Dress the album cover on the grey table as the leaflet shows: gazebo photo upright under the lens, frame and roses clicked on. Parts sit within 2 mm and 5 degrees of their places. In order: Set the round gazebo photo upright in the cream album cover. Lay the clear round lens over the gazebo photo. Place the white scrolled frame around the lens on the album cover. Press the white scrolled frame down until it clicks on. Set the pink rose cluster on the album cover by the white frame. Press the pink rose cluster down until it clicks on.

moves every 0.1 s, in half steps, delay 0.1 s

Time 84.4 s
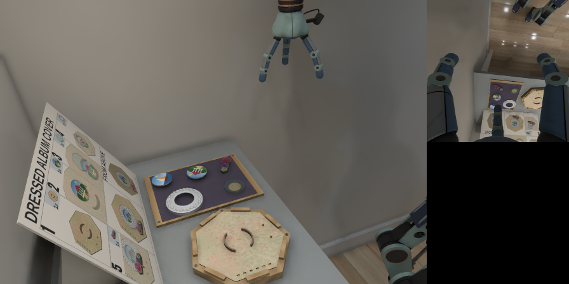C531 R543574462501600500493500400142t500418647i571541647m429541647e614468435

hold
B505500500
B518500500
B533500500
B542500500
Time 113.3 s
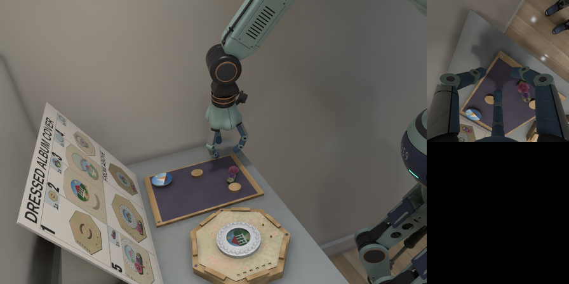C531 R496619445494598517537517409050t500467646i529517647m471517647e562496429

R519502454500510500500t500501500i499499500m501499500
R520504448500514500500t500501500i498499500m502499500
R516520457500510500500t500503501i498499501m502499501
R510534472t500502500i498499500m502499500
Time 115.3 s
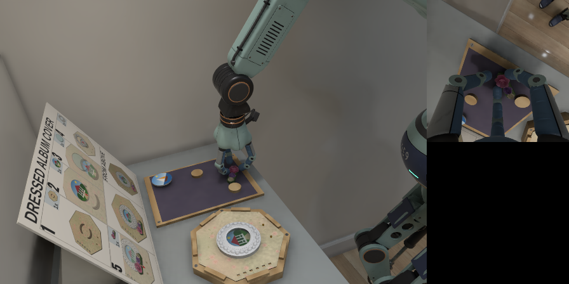C531 R501627432496598517529518406028t500480646i521510646m480510647e560498423

hold
R501484497
R503468491498504501500
R510460465496524501500
R515462441493546504500
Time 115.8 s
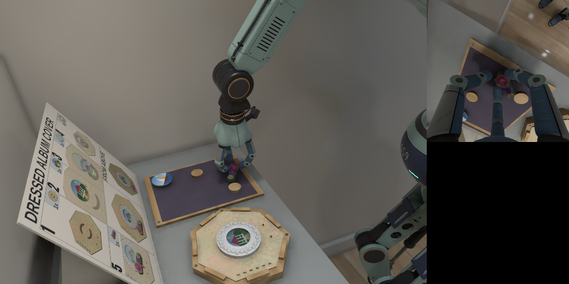C531 R502622431496599516525517405028t500480646i521510646m480510647e563495422

R517476428491566505500
R520492429489584504500
R519500433488592502500
R517500438488594502500
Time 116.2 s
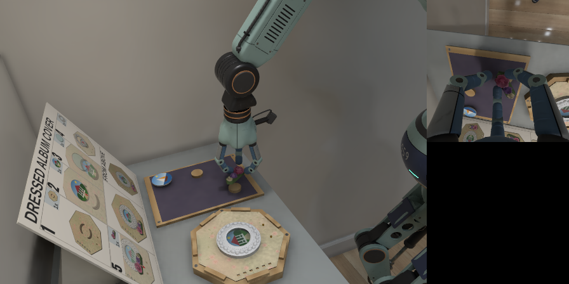C531 R506618416500599511473511404028t500480646i521510646m480510647e565492416

R515500441490594501500
R516498443491592499500
R515498445492592496500
R515500445494592494500
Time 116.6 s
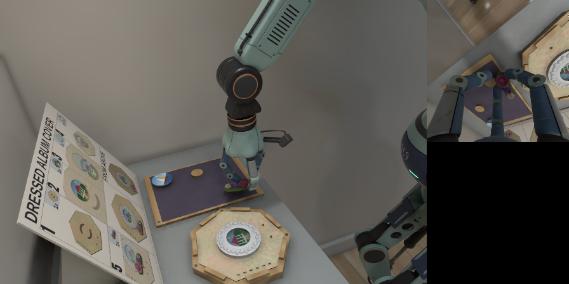C531 R510618402505600504417506444028t500480646i521510646m480510647e566493413

R516500443496592493500
R517500440495592491500
R518500436496594489500
R518500430498590488500
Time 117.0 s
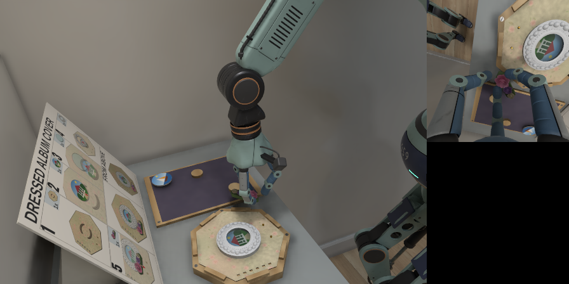C531 R513618390510599496401511509028t500480646i521510646m480510647e566494408

R521500420501580489500
R525502417499562490500
R519508433498536494500
R512512459
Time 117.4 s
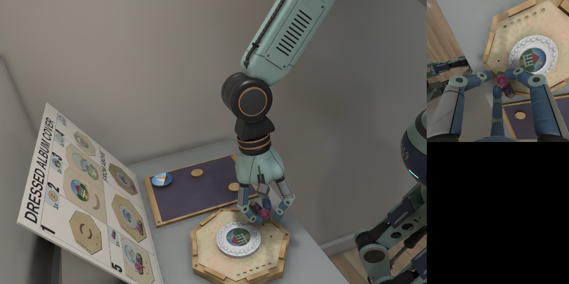C531 R518618372514598490420517558028t500480646i521510646m480510647e566495402

R505510482
hold
R498502501
hold
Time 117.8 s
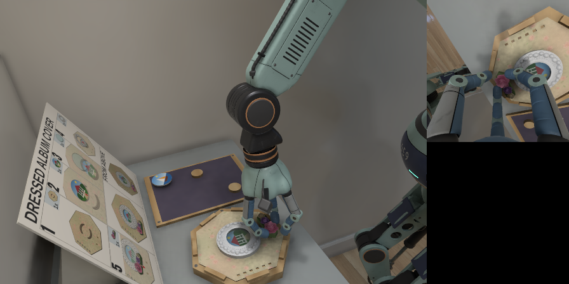C531 R519620369514598489422518560028t500480646i521510646m480510647e566496400

hold
hold
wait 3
R503508501502502499500
R503516501503504501500
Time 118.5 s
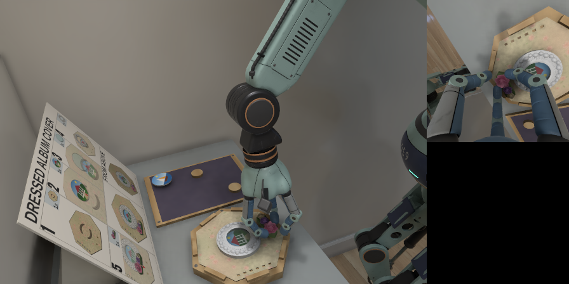C531 R519621369514598489422518560028t500480646i521510646m480510647e566497400

R503516501501504502500
R501512502
Rt500498500i498501499m501500499
R500502500t500495500i501502500m498502500
